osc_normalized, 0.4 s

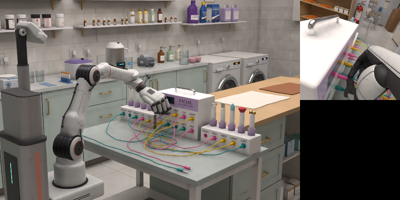R 723 5 119, 36 -11 -93, -3 -99 11, 0, tips 23 57 155, 26 77 157, 9 62 98, -14 57 87, -30 57 78. Base. Camera -1010 -1597 746, 69 69 -22, 70 -71 0

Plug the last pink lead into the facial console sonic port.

[-0.044, -0.001, -0.003, 0.000, 0.000, 0.000, 1.00, -0.002, -0.056, 0.013, -0.009, 0.057, 0.010, 0.001, 0.004, 0.000, 0.001, -0.001, 0.003, -0.003, 0.000, -0.003, 0.003, 0.000, 0.000]
